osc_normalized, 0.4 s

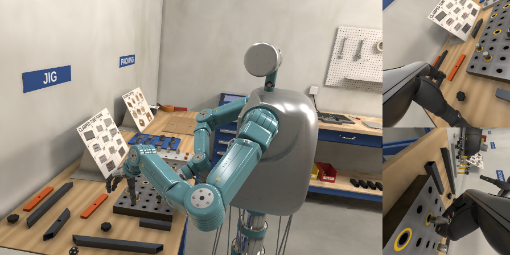R 396 97 76, 70 -12 -71, 17 99 0, 9, tips 16 29 124, 16 63 125, 7 45 64. L 462 300 168, 0 0 -100, -94 34 0, 96, tips 15 12 123, 21 -106 124, 4 -106 125. Base. Camera 11 1108 733, 25 -92 -30, -95 -29 10

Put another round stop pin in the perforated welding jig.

[0.003, 0.004, -0.034, 0.000, 0.000, 0.000, 1.00, 0.000, 0.000, 0.000, 0.000, 0.000, 0.000, 0.000, 0.000, 0.000, 0.000, 0.000, 0.000, 0.000, 0.000, 0.000, -1.00, 0.000, 0.000, 0.000, 0.000, 0.000, 0.000, 0.000, 0.000, 0.000, 0.000, 0.000, 0.000]
